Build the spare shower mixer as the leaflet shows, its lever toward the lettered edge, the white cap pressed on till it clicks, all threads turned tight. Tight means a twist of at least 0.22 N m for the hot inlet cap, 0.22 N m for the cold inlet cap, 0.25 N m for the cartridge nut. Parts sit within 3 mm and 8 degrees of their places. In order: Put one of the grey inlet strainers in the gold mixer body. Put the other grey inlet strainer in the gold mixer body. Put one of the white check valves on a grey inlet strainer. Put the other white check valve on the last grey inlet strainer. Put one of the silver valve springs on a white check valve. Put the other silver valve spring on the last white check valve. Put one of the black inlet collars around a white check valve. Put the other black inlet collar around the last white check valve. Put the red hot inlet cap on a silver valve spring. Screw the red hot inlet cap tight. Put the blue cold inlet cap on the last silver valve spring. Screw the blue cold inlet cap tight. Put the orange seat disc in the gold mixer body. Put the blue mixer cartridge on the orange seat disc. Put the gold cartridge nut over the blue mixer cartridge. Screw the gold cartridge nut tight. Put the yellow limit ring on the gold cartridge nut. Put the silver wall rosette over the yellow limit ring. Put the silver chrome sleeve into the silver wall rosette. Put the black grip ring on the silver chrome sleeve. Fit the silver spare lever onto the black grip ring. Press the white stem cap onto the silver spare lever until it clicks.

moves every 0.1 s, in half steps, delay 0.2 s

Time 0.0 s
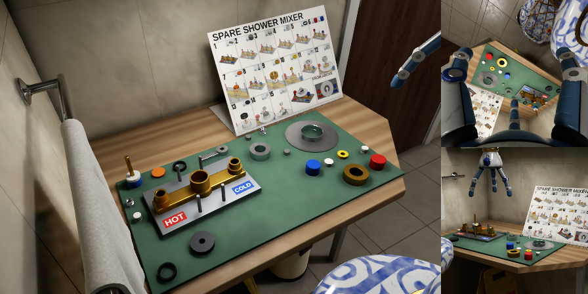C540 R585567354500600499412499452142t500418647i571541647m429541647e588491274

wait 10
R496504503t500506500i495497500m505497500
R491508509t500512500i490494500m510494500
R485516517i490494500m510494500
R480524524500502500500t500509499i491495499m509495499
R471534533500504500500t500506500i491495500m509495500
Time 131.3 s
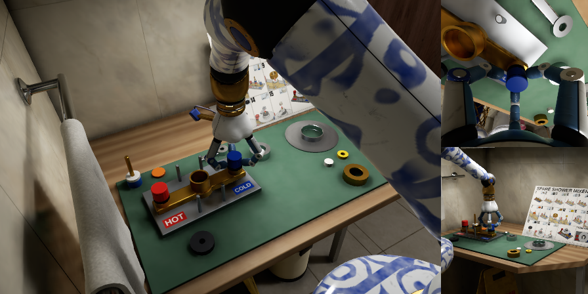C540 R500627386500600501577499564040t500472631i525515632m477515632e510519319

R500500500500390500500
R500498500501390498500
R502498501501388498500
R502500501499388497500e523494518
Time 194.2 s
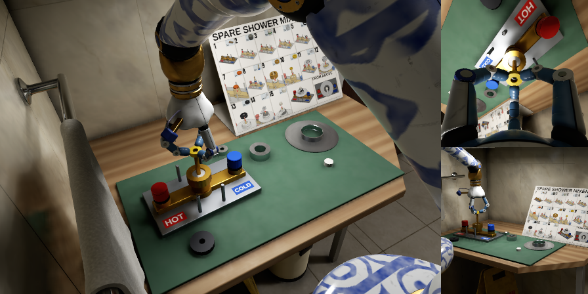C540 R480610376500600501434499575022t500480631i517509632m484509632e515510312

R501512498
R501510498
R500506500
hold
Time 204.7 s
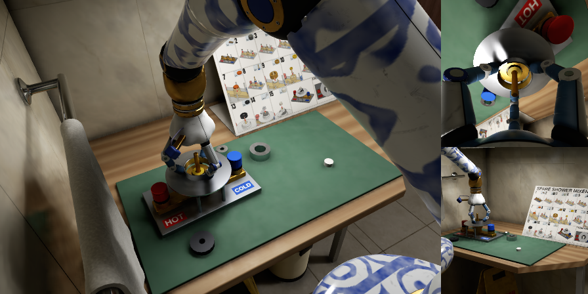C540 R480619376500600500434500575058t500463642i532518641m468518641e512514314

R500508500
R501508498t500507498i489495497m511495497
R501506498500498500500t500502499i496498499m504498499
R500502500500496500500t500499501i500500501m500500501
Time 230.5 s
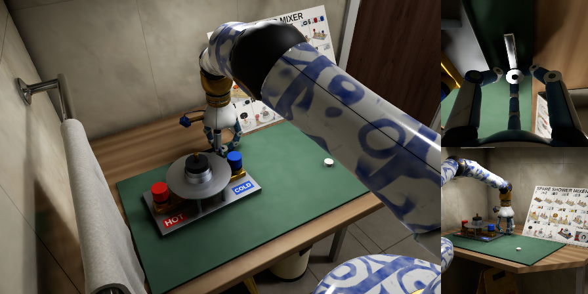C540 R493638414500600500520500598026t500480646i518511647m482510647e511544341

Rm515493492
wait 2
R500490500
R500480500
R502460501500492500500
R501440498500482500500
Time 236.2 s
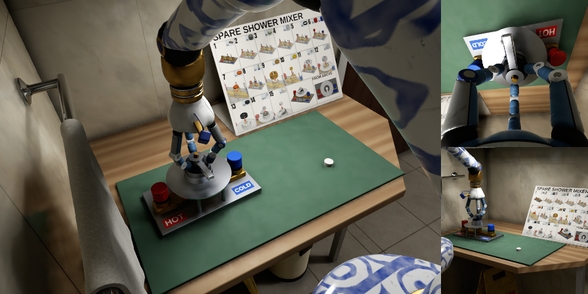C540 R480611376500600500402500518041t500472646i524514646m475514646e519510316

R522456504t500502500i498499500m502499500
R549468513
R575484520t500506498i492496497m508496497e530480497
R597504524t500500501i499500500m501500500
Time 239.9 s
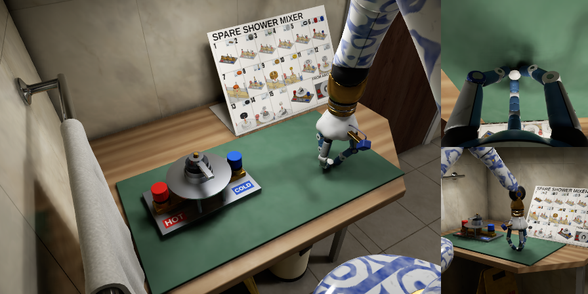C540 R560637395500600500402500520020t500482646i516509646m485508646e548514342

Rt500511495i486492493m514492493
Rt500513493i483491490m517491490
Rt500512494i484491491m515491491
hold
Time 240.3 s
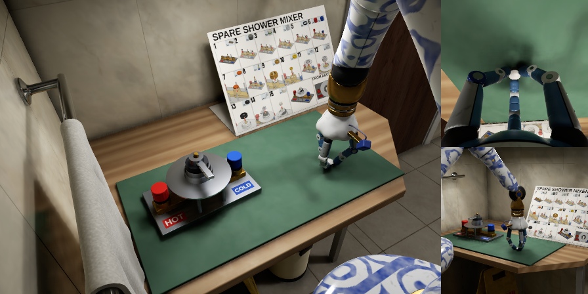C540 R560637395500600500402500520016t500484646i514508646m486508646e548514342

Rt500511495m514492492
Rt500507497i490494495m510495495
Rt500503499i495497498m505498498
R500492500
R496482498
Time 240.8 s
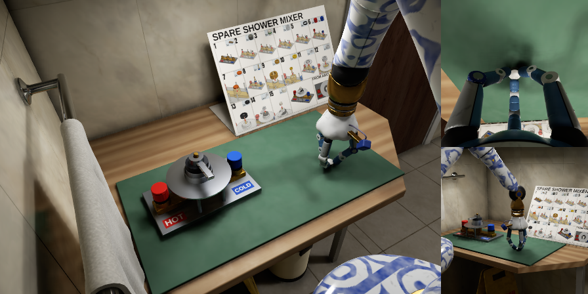C540 R560637395500600500402500520016t500484646i514508646m486508646e549514342

R480468495
R458458491
R430452484m505497498
R408452478e454476453
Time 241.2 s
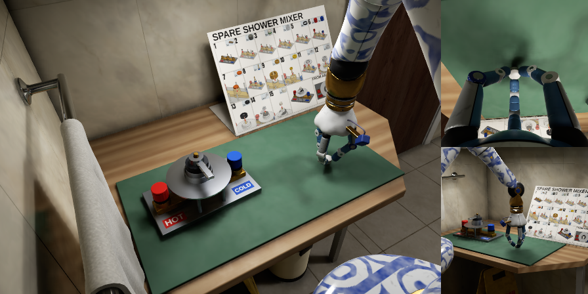C540 R557632394500600501402500520017t500483646i515508646m486508646e548512339

R397452475
R392454475
R394456476
R395456474
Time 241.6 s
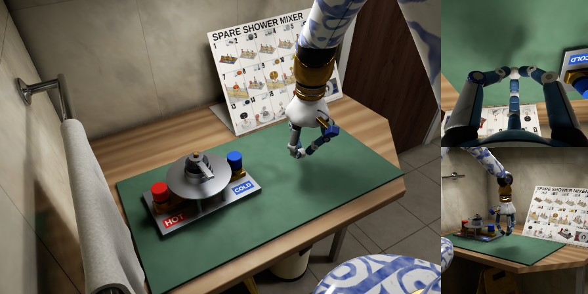C540 R537622390500600501402500520017t500483646i514508646m486508646e539506329

R395454474
R394454476
R394454476
R394456476
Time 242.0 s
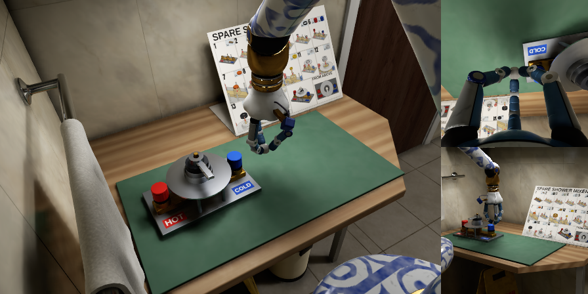C540 R515612384500600501402500520017t500483646i514508646m486508646e533503320

R395458474500500500500e466508475
R399460474502500501500e463510476
R415472479
R436488485
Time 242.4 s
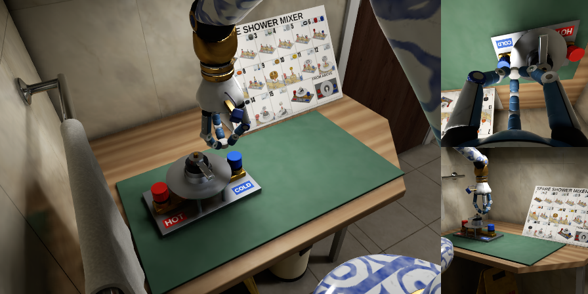C540 R492603379501600501402500520017t500483646i514508646m486508646e526504314

R461506493497500501500
R484514497
R496510500
R500504500499500502500
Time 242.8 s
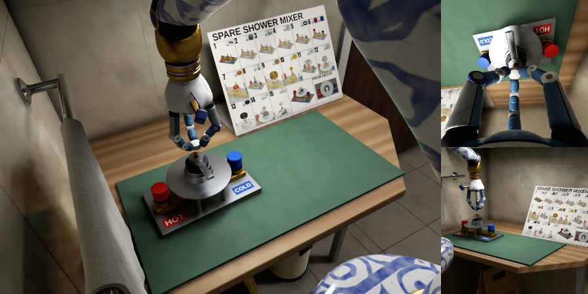C540 R480601376501600501402501520017t500483646i514508646m486508646e520507313

hold
hold
hold
R500502500
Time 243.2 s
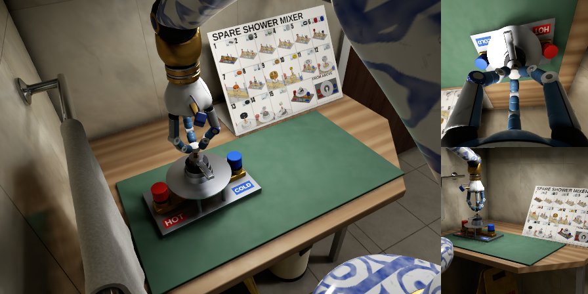C540 R479602376500600500402500520017t500483646i514508646m486508646e520507313

R500508500
R501510498
R503510499
R502510501
R500512500
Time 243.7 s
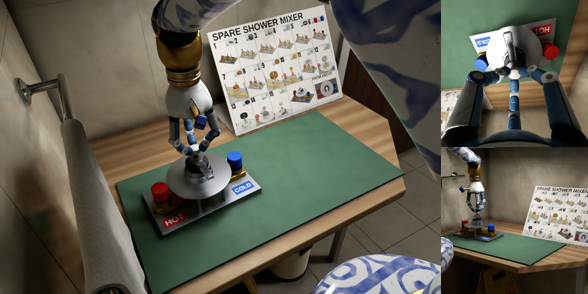C540 R480604376500600500402500520017t500483646i514508646m486508646e520508313

R500512500
R500510500
R500510500t500505498i494495497m506495497
R500510500t500506497i493494496m508495496
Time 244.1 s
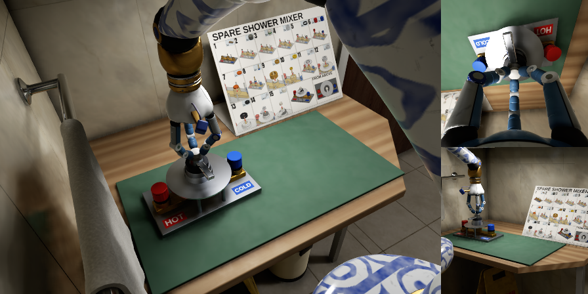C540 R480606376500600500402500520017t500483646i514509646m486508646e519508314

R500512500t500507497i492494495m509494495
R500514500t500508497i490494495m510494495
Rt500509496i489493494m511494494
R501510498
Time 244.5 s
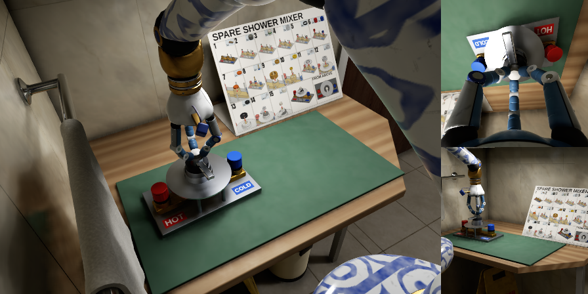C540 R480608376500600500402500520017t500484646i514508646m486507646e519509314

Rt500510495i488492493m513493493
Rt500511495i487491493m514492493
Ri486491492m515491492
R501504498
R501500498
R501496498
R501492498
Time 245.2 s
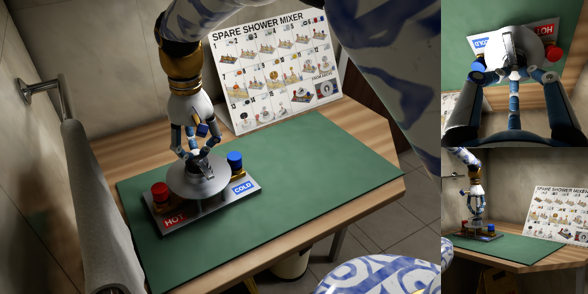C540 R480608376500600500402500520016t500484645i514508645m486508646e519509314

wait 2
Ri488492493m514492492
Rt500506498i493495497m509495496
Rt500503499i497497499m505497498
Rt500501499i499499499m502499499
R500500500t500500499i500500499m500500499
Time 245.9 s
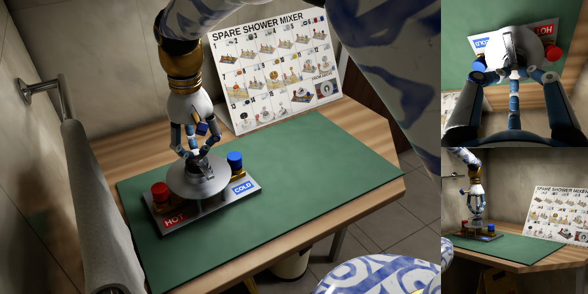C540 R480607376500600500402500520017t500484646i514508646m485508647e519509314

Rt500499499i500500499m500500499
R500498500t500498500i501501500m499500500
R500486500t500498500i502501500m498501500
R504474497t500496500i504502500m497502500
R510468489m496502500
R523470475t500497501i503501501m497502500
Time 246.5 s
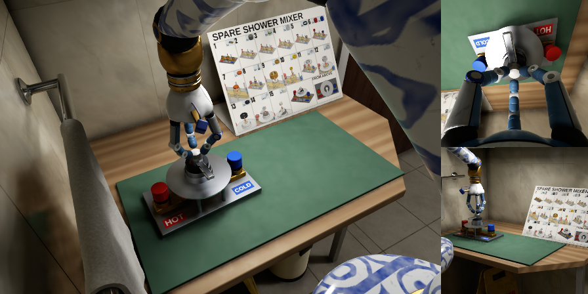C540 R480606376500600500402500520021t500482646i516509646m483509646e519508314

R541474455t500492501i507504501m494504500
R559478437t500487501i511506501m490507500
R565484429t500485500i513508500m488508500
R561490434
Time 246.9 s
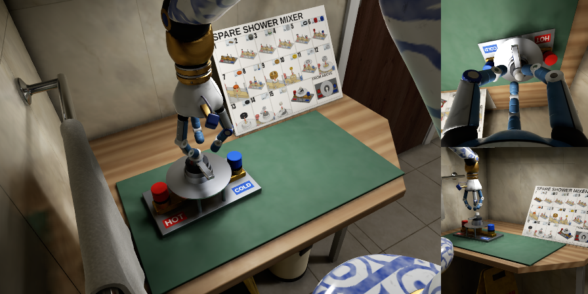C540 R486599369499600501402499520034t500475646i521512646m478512646e525502309

R543496452
R527498471
R513498486
hold
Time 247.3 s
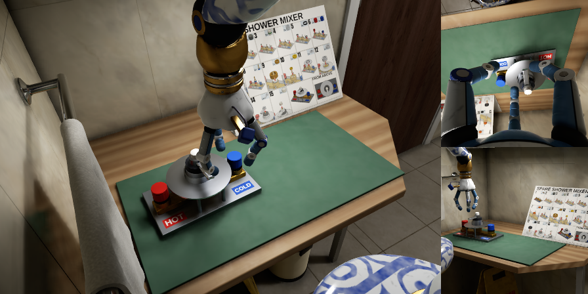C540 R497597357499600501402499520059t500462646i532519646m468519646e538494300

hold
hold
hold
hold
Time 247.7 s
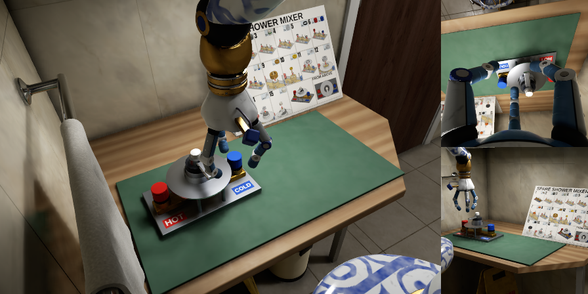C540 R498597356500600500402500520060t500462646i533519646m468519646e539493299

hold
hold
R500500500
hold
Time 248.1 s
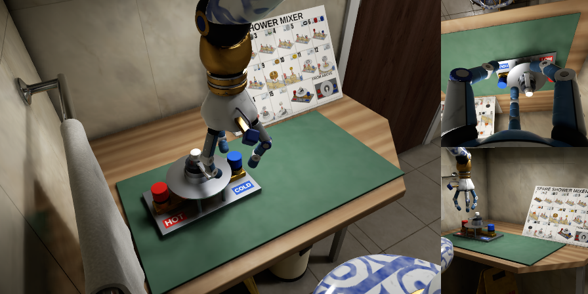C540 R498597356500600500402500520060t500462646i533519646m468519646e539493299

hold
hold
hold
hold
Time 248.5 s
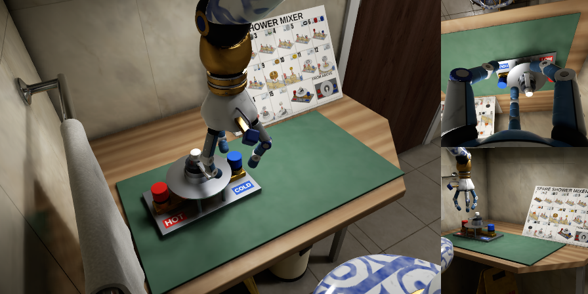C540 R498597356500600500402500520060t500462646i533519646m468519646e539493299

done
